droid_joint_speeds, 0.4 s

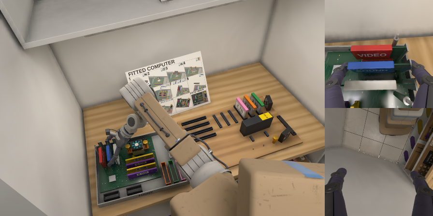R joints 153 3 -146 69 -85 72 35, 404 -245 379, 0 0 -100, 0 100 0, 126, tips 0 -74 146, 0 74 147. L joints 20 117 -93 101 -55 -6 -26, -158 697 72, -65 24 -72, 32 95 3, 116, tips 0 66 146, 0 -67 147. Torso joints 479. Base. Camera -198 0 1006, 31 61 -73, 84 -53 -9

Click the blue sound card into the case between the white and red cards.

[-0.01, 0.00, 0.00, 0.00, 0.00, 0.00, 0.00, 0.00, 0.000, 0.000, 0.000, 0.000, 0.000, 0.000, -0.01, 0.13, 0.05, 0.08, -0.03, 0.03, -0.04, 0.20, 0.000, 0.000, 0.000, 0.000, 0.000, 0.000, 0.000, 0.000, 0.000, 0.000]
